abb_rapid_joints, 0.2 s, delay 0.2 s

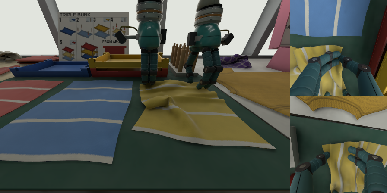R joints 91 57 -62 101 -90 98 53, 474 -162 22, -17 -3 -99, -97 -18 17, 44, tips 0 -30 145, 12 31 146, -12 31 147. L joints 115 37 -86 95 -86 78 82, 472 -10 26, -1 0 -100, 100 0 -1, 0, tips 0 8 145, 12 -3 144, -12 -5 144. Torso joints 396. Base. Head 0 32. Camera 186 0 144, 85 0 -53, 0 -100 0
T_ROB_R: MoveAbsJ [91.0,56.8,-61.5,100.9,-90.0,97.5,53.2], vmax, fine, tool0;
T_ROB_R: g_MoveTo 43.8;
T_ROB_R: Set_thumb [0.0,-30.0,145.4];
T_ROB_R: Set_index [11.5,31.0,146.2];
T_ROB_R: Set_middle [-11.5,30.8,146.6];
T_ROB_L: MoveAbsJ [114.5,37.4,-86.1,94.8,-86.2,78.5,81.6], vmax, fine, tool0;
T_ROB_L: g_MoveTo 0.0;
T_ROB_L: Set_thumb [0.0,7.6,144.6];
T_ROB_L: Set_index [11.5,-3.4,143.7];
T_ROB_L: Set_middle [-11.5,-4.9,144.1];
Set_torso [396.4];
Set_base [0.0,0.0,0.0];
Set_head [0.1,32.0];

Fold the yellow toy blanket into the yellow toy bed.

T_ROB_R: MoveAbsJ [90.8,57.0,-61.3,97.9,-89.9,97.3,54.2], vmax, fine, tool0;
T_ROB_R: g_MoveTo 52.5;
T_ROB_R: Set_thumb [0.0,-37.9,146.4];
T_ROB_R: Set_index [11.5,31.4,146.1];
T_ROB_R: Set_middle [-11.5,31.4,146.4];
T_ROB_L: MoveAbsJ [114.5,36.9,-85.9,92.1,-85.8,78.8,79.3], vmax, fine, tool0;
T_ROB_L: Set_thumb [0.0,5.5,143.7];
T_ROB_L: Set_index [11.5,-2.4,143.3];
T_ROB_L: Set_middle [-11.5,-2.9,142.8];
Set_base [-0.1,0.2,0.0];
